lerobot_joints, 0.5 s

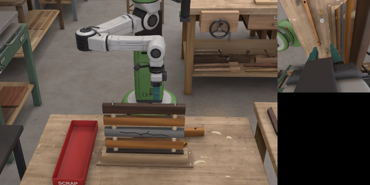R joints 50 89 -89 136 90 -91 -4, 721 63 1035, 0 0 -100, 100 1 0, 43. Torso joints 455. Base. Camera 2205 87 1967, -85 -6 -53, -6 100 -2
{"j1.pos": 49.9, "j2.pos": 89.3, "j3.pos": -89.0, "j4.pos": 136.4, "j5.pos": 89.9, "j6.pos": -91.0, "j7.pos": -3.9, "grip.pos": 46, "t1.pos": 455.1, "forward.pos": 0.0, "left.pos": 0.0, "turn_left.pos": 0.0}

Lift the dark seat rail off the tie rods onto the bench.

{"j1.pos": 50.5, "j2.pos": 94.8, "j3.pos": -80.8, "j4.pos": 121.6, "j5.pos": 98.9, "j6.pos": -95.2, "j7.pos": -18.4, "grip.pos": 46, "t1.pos": 453.2, "forward.pos": 0.1, "left.pos": -0.2, "turn_left.pos": 0.0}
